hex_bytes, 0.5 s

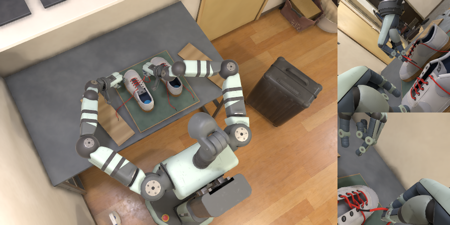R -36 1343 700, -20 98 7, -70 -19 69, 0, tips 11 35 106, 14 42 105, 5 37 56, -8 35 49. L -155 1334 643, 22 95 19, -65 30 -70, 8, tips 12 -24 105, 13 -54 105, 6 -36 62, -8 -34 56. Base. Camera 2260, 6 94 35, 100 -6 0

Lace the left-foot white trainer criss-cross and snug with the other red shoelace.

7D28438DB800800800FFB800800800800800800800800800800800800800800800800800800E6E800800800800800800800800800800800800800800800
